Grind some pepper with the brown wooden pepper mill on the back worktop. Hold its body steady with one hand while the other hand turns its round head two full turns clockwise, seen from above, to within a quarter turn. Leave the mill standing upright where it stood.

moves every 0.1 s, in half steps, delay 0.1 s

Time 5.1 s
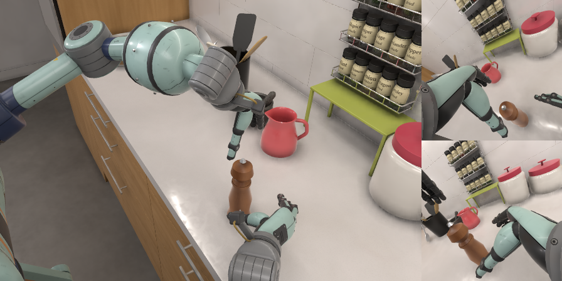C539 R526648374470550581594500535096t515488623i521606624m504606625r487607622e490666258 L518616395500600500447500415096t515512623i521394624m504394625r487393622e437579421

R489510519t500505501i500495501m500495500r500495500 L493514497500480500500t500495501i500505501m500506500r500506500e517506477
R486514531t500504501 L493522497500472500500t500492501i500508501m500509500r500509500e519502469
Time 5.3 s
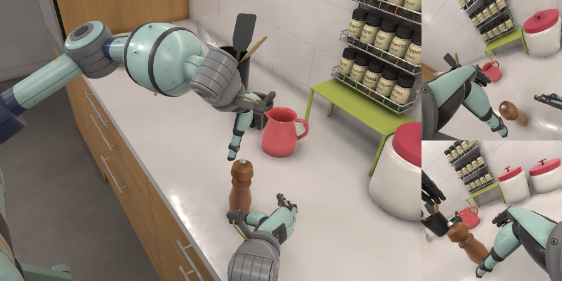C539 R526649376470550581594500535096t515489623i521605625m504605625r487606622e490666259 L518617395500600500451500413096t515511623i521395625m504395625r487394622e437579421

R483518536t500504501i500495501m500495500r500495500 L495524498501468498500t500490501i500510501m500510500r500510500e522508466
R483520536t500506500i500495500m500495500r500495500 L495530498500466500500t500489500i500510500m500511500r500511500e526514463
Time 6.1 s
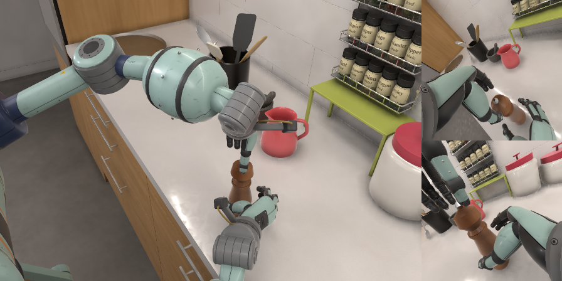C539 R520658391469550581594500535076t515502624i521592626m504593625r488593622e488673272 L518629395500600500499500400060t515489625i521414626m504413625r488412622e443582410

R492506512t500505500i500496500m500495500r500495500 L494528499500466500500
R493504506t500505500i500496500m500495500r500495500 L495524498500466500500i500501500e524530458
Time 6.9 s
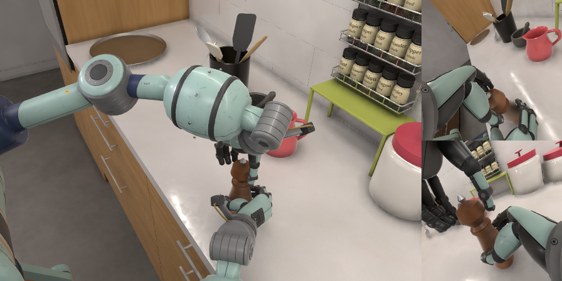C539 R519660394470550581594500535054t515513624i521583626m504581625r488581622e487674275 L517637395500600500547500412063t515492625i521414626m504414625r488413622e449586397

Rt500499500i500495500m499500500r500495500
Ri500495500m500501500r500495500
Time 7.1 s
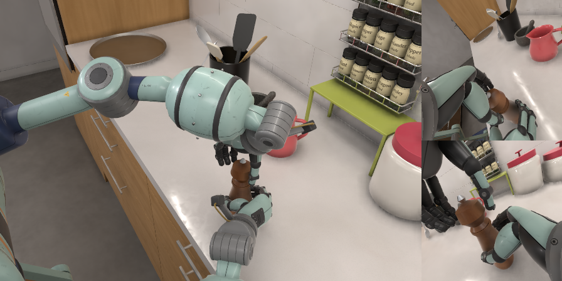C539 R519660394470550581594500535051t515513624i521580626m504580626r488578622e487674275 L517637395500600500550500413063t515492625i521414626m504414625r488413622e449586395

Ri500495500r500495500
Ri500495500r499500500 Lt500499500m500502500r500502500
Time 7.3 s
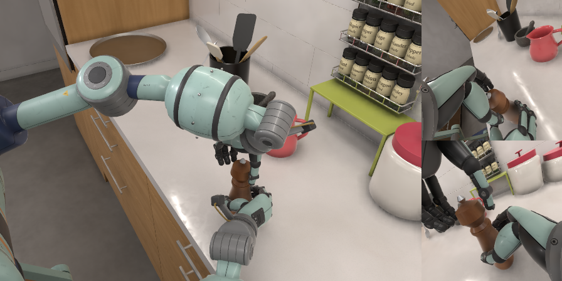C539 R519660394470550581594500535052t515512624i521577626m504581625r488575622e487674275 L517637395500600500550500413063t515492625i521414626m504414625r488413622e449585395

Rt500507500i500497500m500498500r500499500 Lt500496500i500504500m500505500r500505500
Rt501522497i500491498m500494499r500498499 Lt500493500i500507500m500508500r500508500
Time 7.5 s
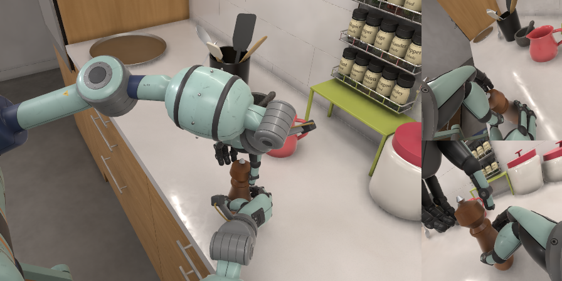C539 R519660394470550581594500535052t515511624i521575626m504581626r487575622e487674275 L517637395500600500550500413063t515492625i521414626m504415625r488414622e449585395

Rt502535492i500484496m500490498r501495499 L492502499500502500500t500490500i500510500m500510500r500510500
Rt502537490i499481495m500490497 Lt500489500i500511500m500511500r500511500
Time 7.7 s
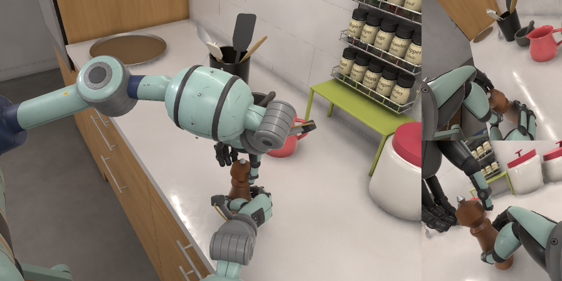C539 R519660394470550581594500535048t516514624i521575626m504579625r487575622e487674275 L517637395500600500549500413054t515488625i521419626m504420625r488419622e449585395

Rt502537490i499478495m500488498 Lt500490500i500506500m500505500r500505500
Rr500494499 Lt500503500i500500499r500505500
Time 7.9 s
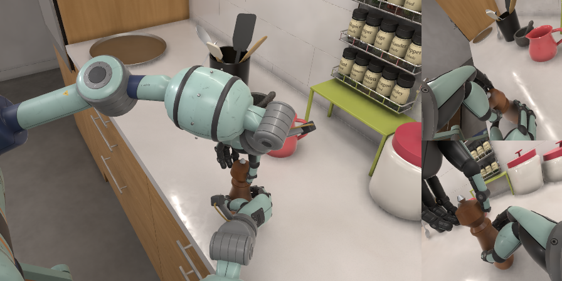C539 R519660394470550581594500535046t516515624i521575625m504578625r488575621e487674275 L517637395500600500549500413045t515484625i521423626m504426626r488426622e449585395

Rm501489498 L494500499500502500500t501488498i500509498m500503499r500504500
L494500499500506500500t502475494i499517497m500507498
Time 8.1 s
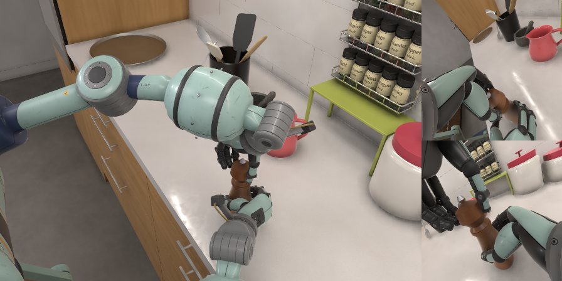C539 R519660394470550581594500535046t516515624i521575626m504578626r487574621e487674275 L517637395500600500549500413046t515485625i521423626m504425626r488427622e449585395

L494500499500530500500t503463489i499522495m500510497e501518522
L496500500500556500500t503465489e494518552
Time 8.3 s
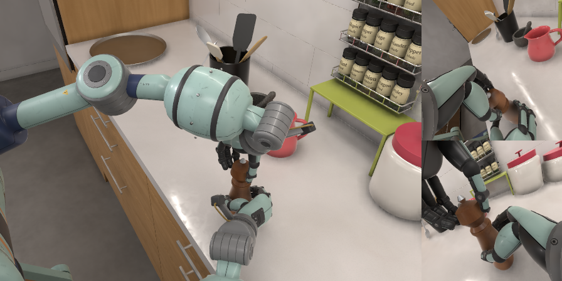C539 R519660394470550581594500535046t516515625i521575626m504578625r487574621e487674275 L517637394500600500545501410043t516482625i521424626m504426625r488430622e449585395

L496500500498576499500t502465489i500525494m501513497r500503500e488522574
L497500501498592499500m501513496
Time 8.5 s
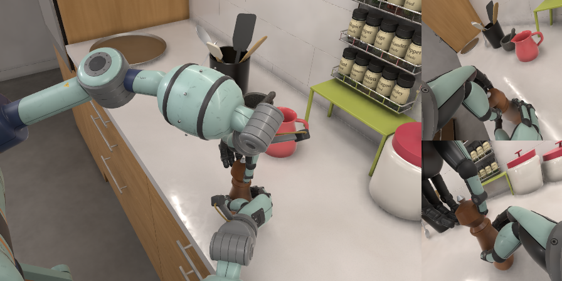C539 R519660394470550581594500535046t517515625i521575626m504578625r487574621e487674275 L517637395500600500521501402041t516481624i520423626m503426625r488430622e447585402

L498500499500604500500
L497500497500608500500i499524494
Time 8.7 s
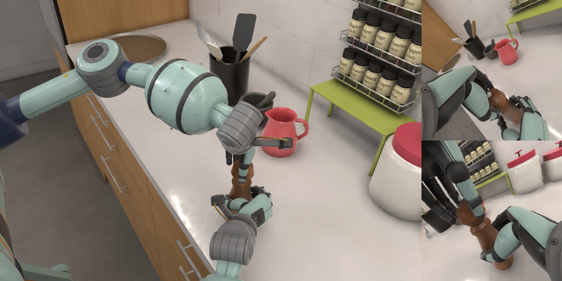C539 R519660394470550581594500535046t517515625i521575626m504578625r487574621e487674275 L518637395500600500485500401041t516482625i522424626m504427625r488433622e444585412

L497500497499610502500t501467490m501511497
L496500498499612502500t501468491i499522495
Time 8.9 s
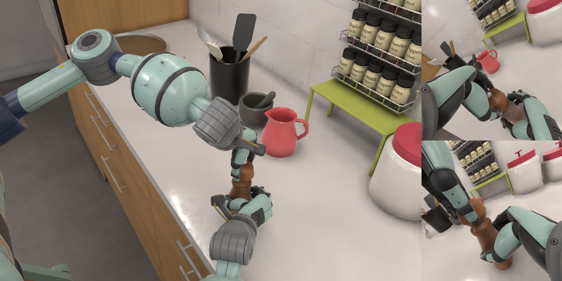C539 R519660394470550581594500535046t517515625i521575626m504578625r487573621e487674275 L518637395500600501447501415041t516481625i521424626m504427625r488433622e439584421

Rt500537489 L496500498499608502500t500470491e454532578
L496502498499602502500i499521495
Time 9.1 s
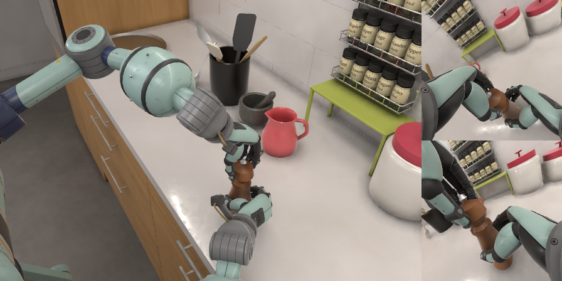C539 R519660394470550581594500535046t517515625i521574626m504577625r487573621e487674275 L518637395500600501417500444041t516482625i521424626m504427625r488433622e433585431

L497502497497594501500t500472492m500510497
L497500497497586501500i499520495e482546536
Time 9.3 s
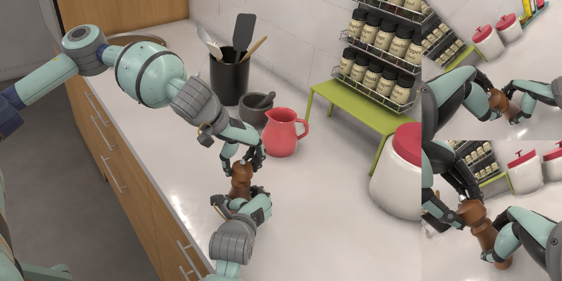C539 R519659394470550581594500535046t516514625i521574626m504577625r487573621e487674275 L517637395500600501403500477041t516482625i521424626m504427625r488433622e428588438

L496502498499580502500
L496500498499578502500m501510497
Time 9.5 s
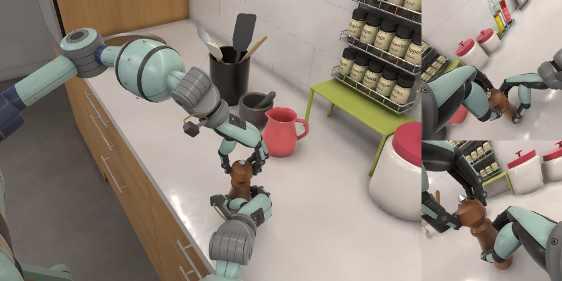C539 R519659394470550581594500535046t516514625i521574626m504577625r487573621e487674275 L518637395500600501400500509041t516482625i521424626m503427625r488433622e425592443

L497500497499576502500
L497500497500578500500
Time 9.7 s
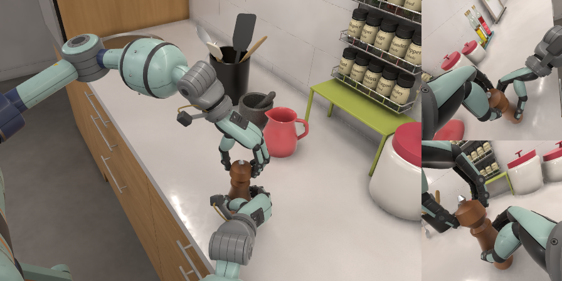C539 R519659394470550581594500535046t516514625i521574626m504577625r487573621e487674275 L518637395500600500407500536041t516482624i521424625m503427625r488433622e424596445

L495500496500578500500e538564475
L495500498499580502500t500476494i500518497m501509498
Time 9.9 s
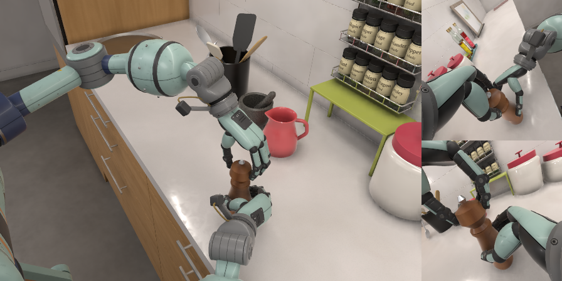C539 R519659394470550581594500535046t516514625i521574626m504577625r487573621e487674275 L518637395500600500421500561042t515482624i521424625m503427625r488433622e425600445

L495500498499576502500t499479495i500516497m501508498
L495500496500548500500t500476494i500518496m501509497
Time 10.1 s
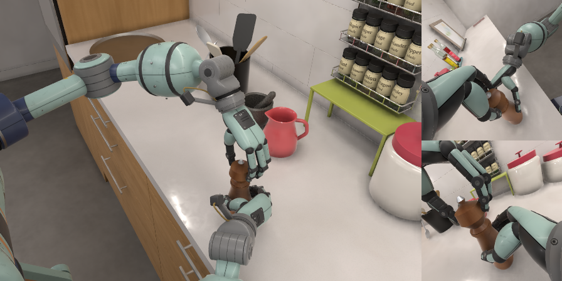C539 R519659394470550581594500535046t515514625i521574626m504577625r487574621e487674275 L518637395500600500442500582042t515482624i521424626m504427625r488433622e429606443

Lt500477495i500516497m501508498
Lt502472493i499518496m501510497
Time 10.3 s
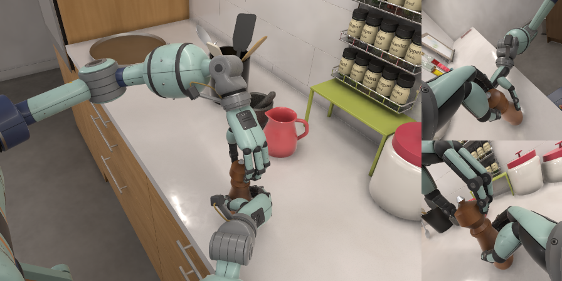C539 R519659394470550581594499535046t515514625i521574626m504577625r487574621e487674275 L518637395500600499454501589042t514483624i521425626m504427625r488433622e432608439

Lt503466490i499521495m501511497
Lt504464489i499523494m501512496
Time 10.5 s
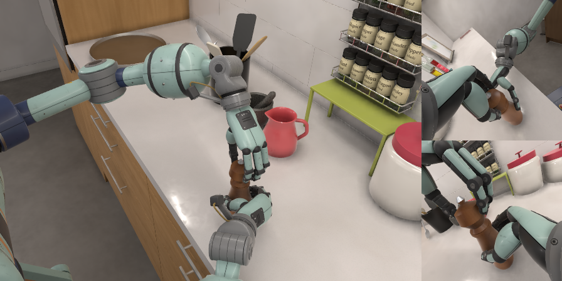C539 R519659394470550581594499535046t515514625i521574626m504577625r487574621e487674275 L517637395500600499454501589042t514483624i521425626m504427625r488433622e432608439

Lt502474494i500516497m500509498
R498500499 L496500498503498499500t501493499i500505499m500503499
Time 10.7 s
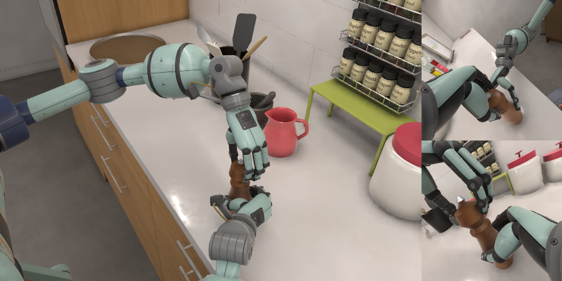C539 R519659394470550581594499535046t515514625i521574626m504577625r487574621e487674275 L517637395500600499454501589042t514482624i521425626m504427625r488433622e432608439

L496500498503496499500t500501500i500499500m500499500
L496500500502492501500t500501500r500499500
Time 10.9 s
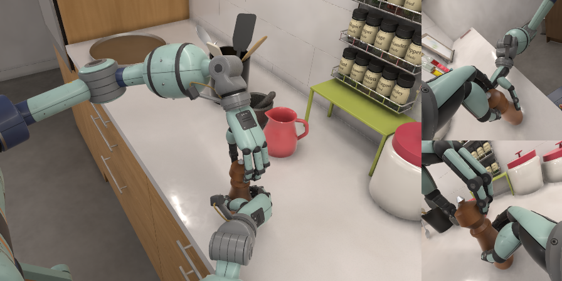C539 R519659394470550581594500535046t515514625i521574626m504577625r487574621e487674275 L518637395500600499453501588043t514483624i521424626m503427625r488433622e432608439

L496500500502484501500i500499500m500499500r500498500
L498500499502456501500t501500500i500499500m500499500
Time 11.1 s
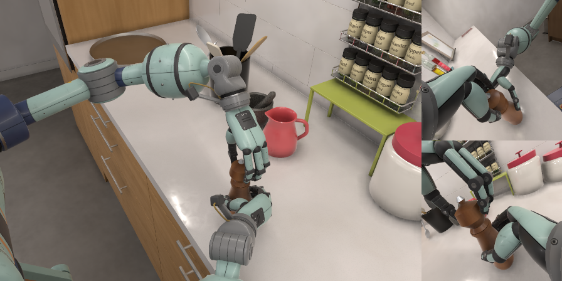C539 R519660394470550581594500535046t515514625i521574626m504577625r487574621e487674275 L517637395500600500450500587046t513485624i521423626m504425625r488433622e432608440

L497498501501430498500t501503500i500496500m500497500r500496500
L496498500501420498500t501506500i500493500m501493500r500491500e476474520
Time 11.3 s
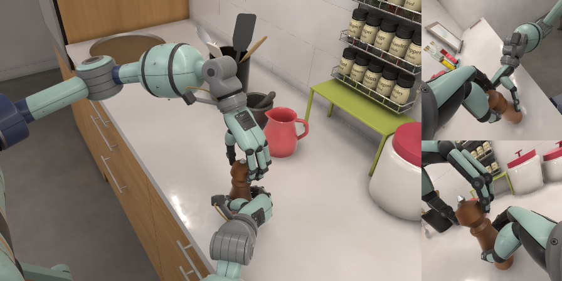C539 R519660394470550581594500535046t516515624i521574626m504578625r487574621e487674275 L518637395499600500434499575047t513485624i521423626m504424626r488431622e430607442

Rt500533491i499482495m500491497 L496496498500422500500t501508500i500491500m501489500r500488500
Rt499527494i499485496m500493498r501497500 L499496497500422500500t501506500i500494500r500487500
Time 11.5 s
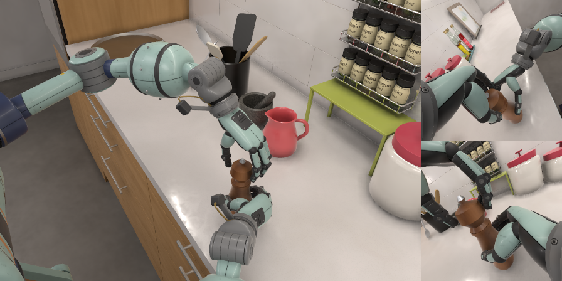C539 R519660394470550581594500535046t516515624i521574626m504578625r487574621e487674275 L517637395500600500415500552055t514489624i521418626m504420626r488426622e426603445

L499498497501422498500t501502500i500498500m500496500r500490500e510482487
Rt499530493i500484496m500492498r501496500 L499498497500422500500
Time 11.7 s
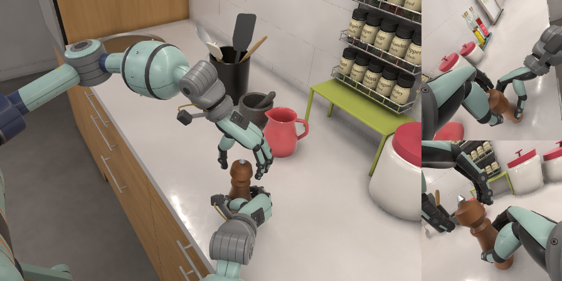C539 R519660394470550581594500535047t515514624i521575625m504578625r487574622e487674275 L518637395500600501403500526064t515492624i521414626m504413626r488418622e424599445

Rt500534491i500481496m500490498r501495499 L497498497498418499500m500501500
Rt501537489i499479494m501489497r501494499 L496498498500410500500
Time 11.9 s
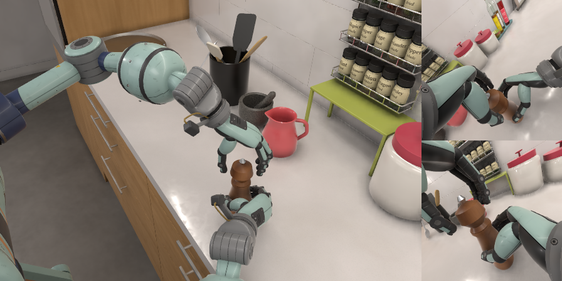C539 R519660394470550581594500535047t515515624i521575625m504578625r487574622e487674275 L518637395500600500400500496063t515492624i521414626m504413626r488414622e425596444

L499498497500404500500
L499498497501396498500e559482424
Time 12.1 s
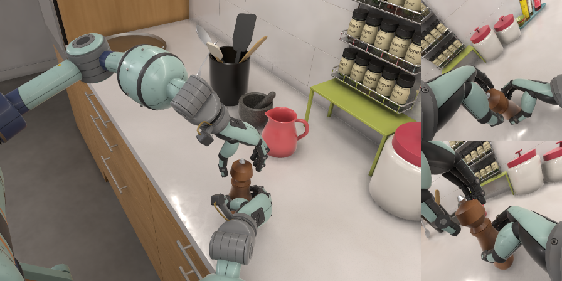C539 R519660394470550581594500535046t515515624i521575625m504578625r488574622e487674275 L518637395500600500407500462063t515492624i521414626m504414626r488414622e428593440

Ri499479495 L497500497500392500500
L497500497500388500500e564500402
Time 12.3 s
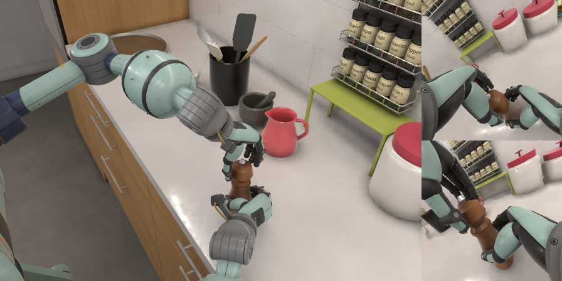C539 R519660394470550581594500535046t515515624i521575625m504578625r488574622e487674275 L518637395500600500429500430063t515492624i521414626m504414626r488414622e434590433

L497500497500390500500e556496396
L496498498500392500500
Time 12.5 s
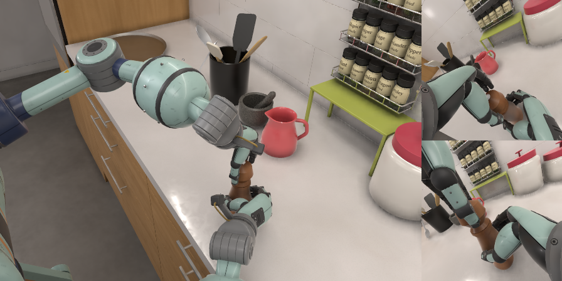C539 R519660394470550581594500535046t516515624i521575625m504578625r488574622e487674275 L518637395500600500463500407063t515492624i521414626m504414626r488414622e440589424

L495498498500398500500e548520394
L491504496501412503500e536516396
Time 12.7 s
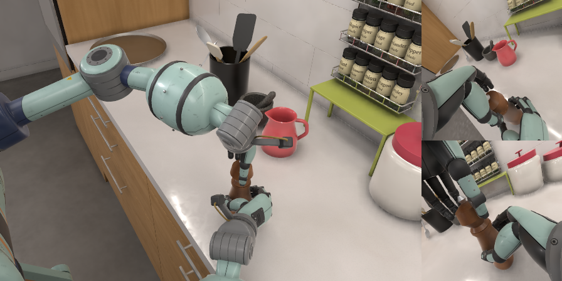C539 R519660394470550581594500535046t516515624i521575625m504578625r488574622e487674275 L518637395500600500502500400063t515492624i521414626m504414626r488414622e445588413

L490502498502426501500e528502396
L492498499501446498500e519502410
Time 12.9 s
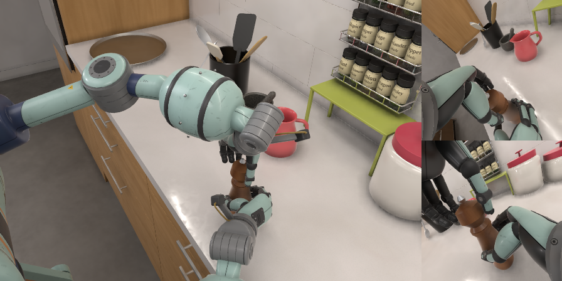C539 R519660394470550581594500535046t516515624i521575625m504578625r488574622e487674275 L518638395499600500533500406063t515492624i521414626m504414626r488414622e448589404

L494494499501474498500e513512442
hold
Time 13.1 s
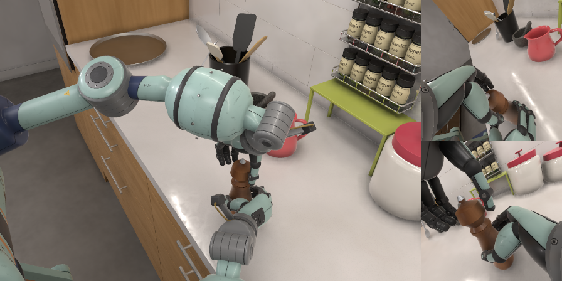C539 R519660394470550581594500535046t516515624i521575625m504578625r488574622e487674275 L518637395500600500549500413063t515492624i521414626m504414626r488414622e449586396

hold
hold
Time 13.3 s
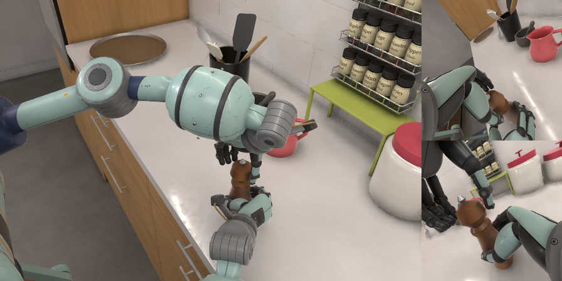C539 R519660394470550581594500535046t516515624i521575625m504578625r488574622e487674275 L518637395500600501550501413063t515492624i521414626m504414626r488414622e449586394

hold
Lt500498500m500502500r500501500
Lt500495500i500504500m500505500r500505500
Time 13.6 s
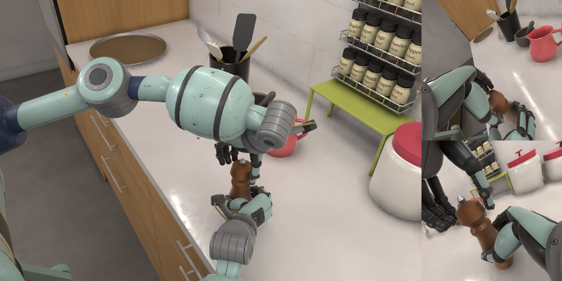C539 R519660394470550581594500535046t516515624i521575625m504578625r488574622e487674275 L518637395499600500550501413063t515492624i521414626m504414626r488414622e449586394

L492500499498502499500t500492500i500507500m500508500r500508500
Lt500489500i500510500m500510500r500511500
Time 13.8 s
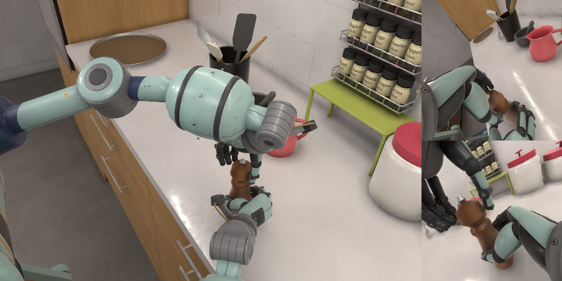C539 R519660394470550581594500535046t516515624i521575625m504578625r488574622e487674275 L518637395499600500549501413058t515489624i521416626m504417626r488417622e449586394

Lt500489500i500511500m500511500r500511500
Lt500499500i500505500m500506500r500505500
